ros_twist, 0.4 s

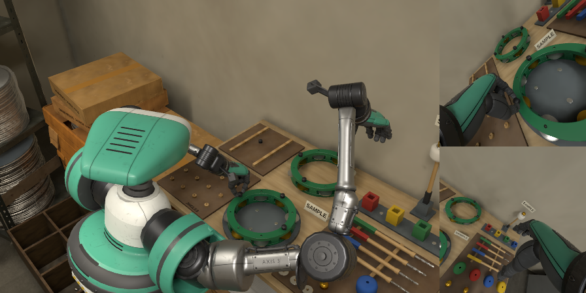R 535 -307 417, 0 0 -100, 100 0 0, 96, tips 15 -12 123, 21 106 124, 4 106 125, -13 107 122, -28 104 102. L 463 63 72, 1 0 -100, -100 9 -1, 4, tips 15 -33 124, 16 -60 126, 7 -44 67, -10 -42 60, -21 -40 55. Base. Camera -286 -774 1107, 50 62 -60, 74 -67 -6

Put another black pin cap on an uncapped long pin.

right_twist: {linear: {x: 0.000, y: 0.000, z: 0.000}, angular: {x: 0.00, y: 0.00, z: 0.00}}
right_gripper: {position: 0.096}
right_thumb: {thumb_x: 0.000, thumb_y: 0.000, thumb_z: 0.000}
right_index: {index_x: 0.000, index_y: 0.000, index_z: 0.000}
right_middle: {middle_x: 0.000, middle_y: 0.000, middle_z: 0.000}
right_ring: {ring_x: 0.000, ring_y: 0.000, ring_z: 0.000}
right_little: {little_x: 0.000, little_y: 0.000, little_z: 0.000}
left_twist: {linear: {x: 0.000, y: 0.000, z: -0.010}, angular: {x: 0.00, y: 0.00, z: 0.00}}
left_gripper: {position: 0.000}
left_thumb: {thumb_x: 0.000, thumb_y: 0.000, thumb_z: 0.000}
left_index: {index_x: 0.000, index_y: 0.000, index_z: 0.000}
left_middle: {middle_x: 0.000, middle_y: 0.000, middle_z: 0.000}
left_ring: {ring_x: 0.000, ring_y: 0.000, ring_z: 0.000}
left_little: {little_x: 0.000, little_y: 0.000, little_z: 0.000}
cmd_vel: {linear: {x: 0.000, y: 0.000}, angular: {z: 0.000}}
